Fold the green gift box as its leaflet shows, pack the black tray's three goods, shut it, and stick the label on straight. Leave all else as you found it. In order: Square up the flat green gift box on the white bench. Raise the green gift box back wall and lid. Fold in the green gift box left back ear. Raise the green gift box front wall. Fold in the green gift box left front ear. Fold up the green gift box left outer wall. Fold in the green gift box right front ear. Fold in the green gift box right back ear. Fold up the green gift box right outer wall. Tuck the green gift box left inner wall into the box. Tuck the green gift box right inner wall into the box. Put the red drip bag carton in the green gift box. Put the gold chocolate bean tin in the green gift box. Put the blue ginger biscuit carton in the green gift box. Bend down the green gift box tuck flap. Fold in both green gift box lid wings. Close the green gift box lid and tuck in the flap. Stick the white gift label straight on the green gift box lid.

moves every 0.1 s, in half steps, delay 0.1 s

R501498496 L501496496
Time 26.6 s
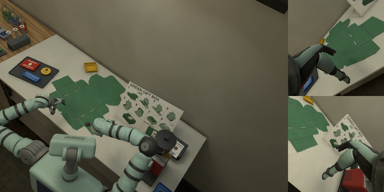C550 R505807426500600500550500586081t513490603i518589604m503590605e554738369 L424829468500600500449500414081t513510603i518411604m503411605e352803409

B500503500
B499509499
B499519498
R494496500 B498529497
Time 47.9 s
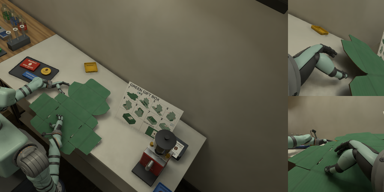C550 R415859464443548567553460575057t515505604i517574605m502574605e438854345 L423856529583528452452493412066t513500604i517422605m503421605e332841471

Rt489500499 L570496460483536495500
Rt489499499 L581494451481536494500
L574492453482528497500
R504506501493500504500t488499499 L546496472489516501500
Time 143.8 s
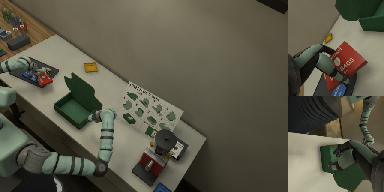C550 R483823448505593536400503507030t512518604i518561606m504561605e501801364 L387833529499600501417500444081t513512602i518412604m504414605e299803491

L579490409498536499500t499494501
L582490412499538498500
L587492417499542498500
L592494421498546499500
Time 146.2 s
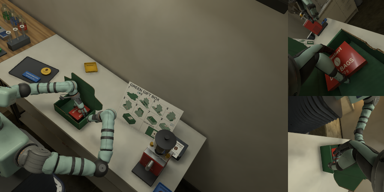C550 R483823448505593537400503507030t512518604i518561606m504561605e501801364 L455852480500600500419500558081t513512602i518412604m504414605e367815484

L496534499
L496524499
L496516499
L498506499
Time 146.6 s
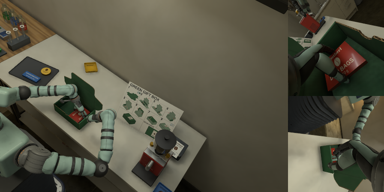C550 R483823448505593537400503507030t512518604i518561606m504561605e501801364 L455859480500600500419500558081t513512602i518412604m504414605e366818482

hold
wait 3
L496498501
hold
L496496501
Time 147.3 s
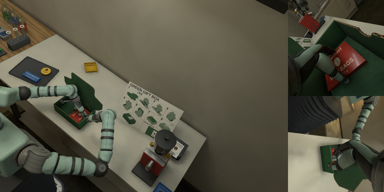C550 R483823448505593537400503507030t512518604i518561606m504561605e501801364 L455859480500600500419500558081t513512602i518412604m504414605e366818482

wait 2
L496498499t500496501i499506502m500505501
Lt500499500i500502500m500502500
Lt500501500i500499500m500499500
Lt500501499i500499499m500498500
Lt500501499i500498499m500497500
Lt500501499i500498498m500497500
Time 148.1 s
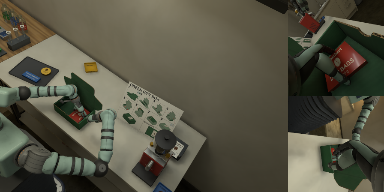C550 R483823448505593537400503507030t512518604i518561606m504561605e501801364 L455859480500600500419500558081t513515601i517410604m504412605e366818482

Lt500505498i501491495m500493497
Lt500508495i501490493m500490494
Lt498505497i501489491
Lt500501499i500496496m500495497
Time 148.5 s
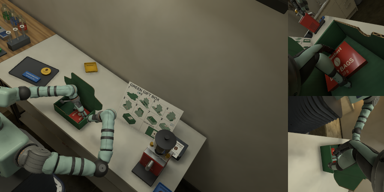C550 R483823448505593537400503507030t512518604i518561606m504561605e501801364 L455859481500600500419500558081t513521597i518402599m504403601e366818482

Li500499499
Li500501502
hold
hold
hold
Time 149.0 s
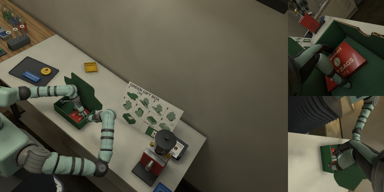C550 R483823448505593537400503507030t512518604i518561606m504561605e501801364 L455859481500600500419500558081t513520598i518401598m504401600e366818482

L498462499t499498501i500504502m500503502
L496426501t499496502m500501500
L491398502500496500500t500487505i499510504m500505501
L481388507498488499500t500497502i500502502m500502502
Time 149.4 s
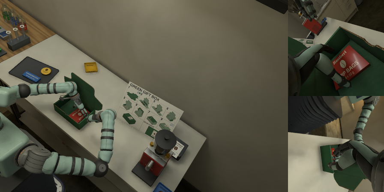C550 R483823448505593537400503507030t512518604i518561606m504561605e501801364 L455846481500600500418500557081t512516600i518406601m504403601e366813486

L446416526498466499500t500493502i500505502m500503501
L412452545500444500500t500506498i500498500m500499501
L392476556500432500500t500499500i500503501m500502501e380508533
L387488558498426499500t500504499i500497499m500500501e379508521
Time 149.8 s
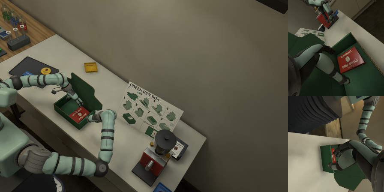C550 R483823448505593537400503507030t512518604i518561606m504561605e501801364 L439833489501600501403500523081t513514601i518407602m504405602e346810495

L387494556498426501500e382500511
L389496557499426502500m500499500e391490503
L395498567499426502500e401486498
L400502577499426502500e412486493
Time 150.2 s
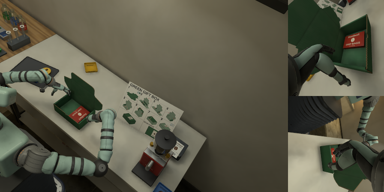C550 R483823448505593537400503507030t512518604i518561606m504561605e501801364 L415832503501600500405501468081t512516601i518406602m504405603e322809496

L408508586499428502500
L418510595500432500500
L429514606500434500500
L436520610499438502500
